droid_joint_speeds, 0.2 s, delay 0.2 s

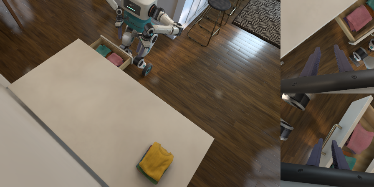R joints 128 9 -129 140 -114 39 22, 295 -18 823, 24 25 -94, 86 40 32, 26. L joints 119 64 -96 90 -74 97 0, 486 363 1031, 17 -14 -98, -48 -88 4, 40. Torso joints 281. Base. Camera 1302 903 2128, -42 -23 -88, -62 78 9

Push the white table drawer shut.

[-0.50, 0.01, -0.02, 0.03, -0.66, 0.55, 0.89, 0.80, 0.00, -0.01, 0.00, 0.00, 0.00, 0.00, 0.00, 0.69, 0.000, 0.000, 0.000, 0.00]
